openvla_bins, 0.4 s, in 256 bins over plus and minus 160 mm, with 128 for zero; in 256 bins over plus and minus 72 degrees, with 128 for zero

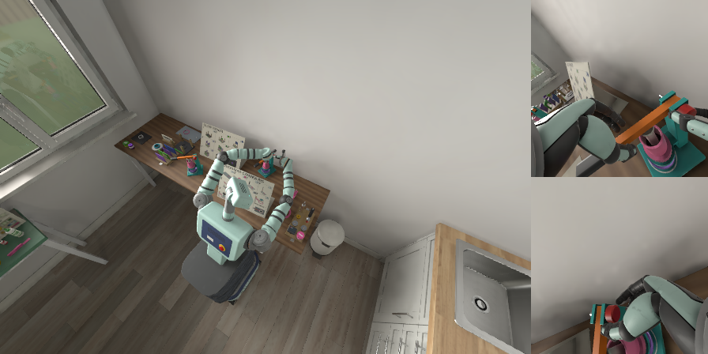R 70 -169 1572, -81 -30 51, 54 -5 84, 23, tips 12 15 105, 13 64 106, 6 36 62. L -19 -139 1539, 20 46 87, 70 55 -45, 30, tips 13 -18 104, 18 -61 106, 4 -61 105. Base. Camera 1370, 2 -58 -82

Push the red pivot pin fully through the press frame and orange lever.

128 128 127 128 128 128 73 128 128 128 128 128 128 128 128 128 128 128 127 128 128 128 96 128 128 128 128 128 128 128 128 128 128 128 128
